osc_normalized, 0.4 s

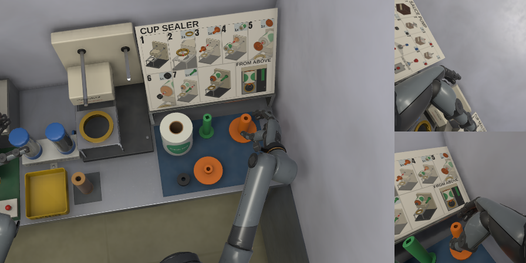R 413 -618 926, 67 34 -66, 48 -88 4, 56, tips 17 11 124, 27 83 125, 6 83 124, -13 40 67. L 562 8 1204, 28 -95 16, -96 -27 9, 96, tips 17 13 122, 29 -106 123, 6 -107 125, -18 -107 121. Base. Camera 15 -227 2228, 32 -16 -93, -44 -90 1

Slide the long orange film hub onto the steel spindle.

[-0.073, -0.137, -0.070, 0.062, -0.012, -0.140, -0.16, 0.000, 0.000, 0.000, 0.000, 0.000, 0.000, 0.000, 0.000, 0.000, 0.000, 0.000, 0.000, 0.000, 0.000, 0.000, 0.000, 0.000, 0.000, -1.00, 0.000, 0.000, 0.000, 0.000, 0.000, 0.000, 0.000, 0.000, 0.000, 0.000, 0.000, 0.000, 0.000, 0.000, 0.000]
